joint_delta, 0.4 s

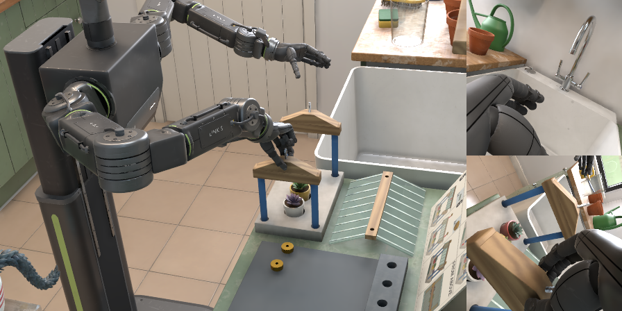R joints 107 47 -108 120 85 -37 -20, 480 -56 201, 42 0 -91, 1 100 0, 22, tips 12 22 104, 19 57 105, 5 57 105, -9 36 47, -19 36 43. L joints 94 112 -114 131 -9 -19 158, 447 396 206, 70 -58 -43, -68 -73 -12, 81, tips 13 10 103, 18 -89 104, 3 -90 105, -11 -90 102, -24 -88 86. Torso joints 717. Base. Camera 820 -1308 1043, -29 79 -53, 95 29 -8

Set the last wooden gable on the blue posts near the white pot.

R510502508500519490492505t500497500i500504500m500503500r500499500l500500500 L501500499500499500500500 B500500500
